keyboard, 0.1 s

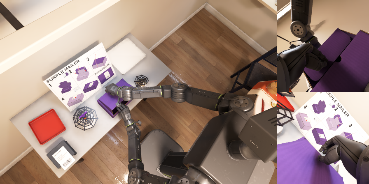R -30 1079 381, -12 99 8, -83 -14 55, 11, tips 12 30 103, 18 53 105, 3 54 105, -11 54 102, -23 56 92. L 49 1091 303, -52 47 71, 8 86 -51, 0, tips 12 -36 103, 19 -43 106, 3 -42 104, -10 -41 101, -23 -45 92. Base. Camera 1194, 14 93 34, 99 -15 0

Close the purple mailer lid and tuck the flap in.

R> d1 f1 s1 z26 thumb 0 -1 0 L> d2 f1 s2 z21 thumb 0 3 0 index 1 -4 0 middle 0 -1 0 ring 0 1 0 little 1 -1 0
